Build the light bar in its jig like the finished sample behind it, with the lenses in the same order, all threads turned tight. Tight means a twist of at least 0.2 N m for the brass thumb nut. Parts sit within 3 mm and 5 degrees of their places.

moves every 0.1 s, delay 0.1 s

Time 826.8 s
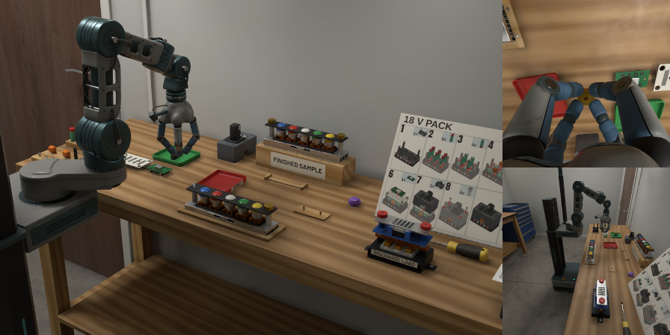C523 R445686719500600500489500599019t500481657i518500657m500519657r480500657e403588672

R517500448500498500500
R517500448499497500500
R516500448499497500500
R516499449499497500500
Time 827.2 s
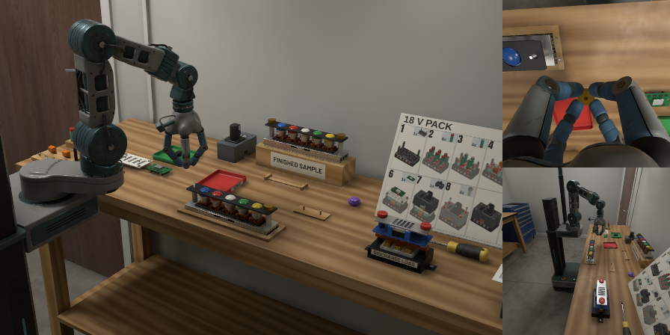C523 R452686697500600500485500599019t500481657i518500657m500519657r480500657e401588660

R514499456
R511500466500498500500
R508500476
R505500484
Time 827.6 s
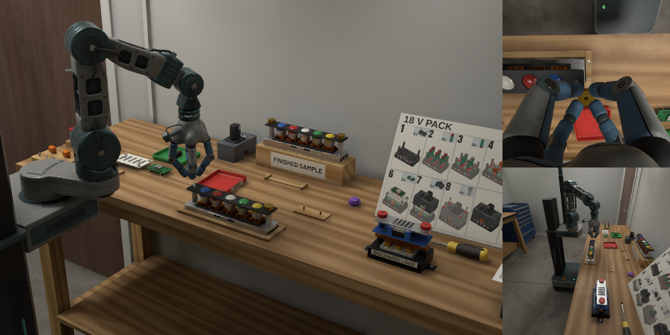C523 R457686680500600501482499598019t500481657i518500657m500519657r480500657e399588653

R503500492
R502500496
R501499498499500500500
hold
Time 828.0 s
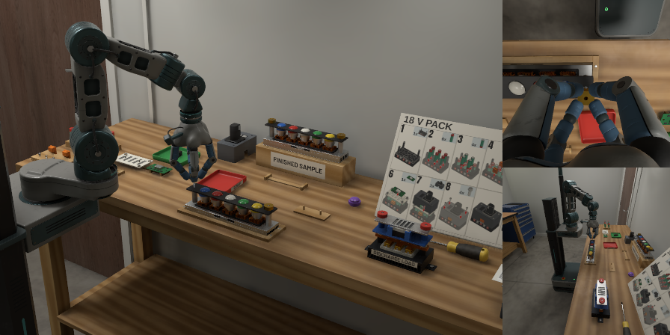C523 R459686676500600500482500598019t500481657i518500657m500519657r480500657e399588652

hold
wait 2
R500501501
R500502501
R500504501
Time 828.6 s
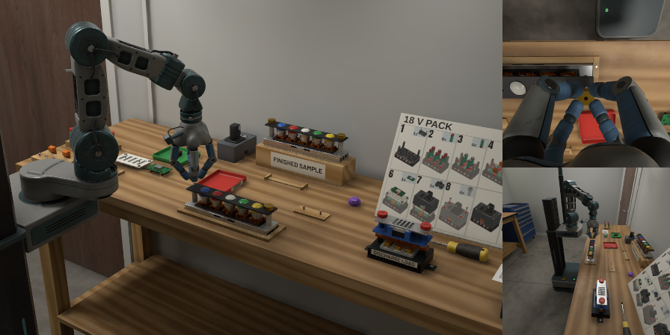C523 R459686676500600500482500598019t500481657i518500657m500519657r480500657e400588652

R499505500
R499506500
R500506500
R500505500
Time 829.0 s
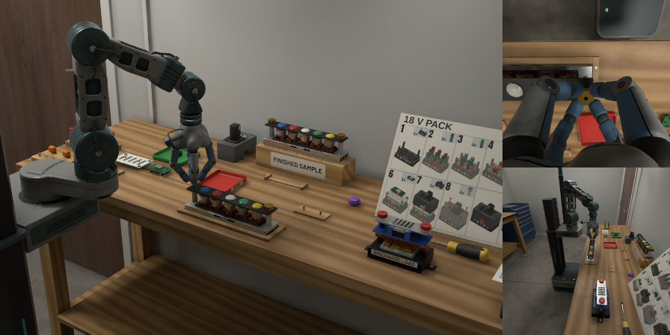C523 R458688676500600500482500598019t500481657i518500657m500519657r480500657e401588652

R500505500
R500505500
R500503500
R500501500
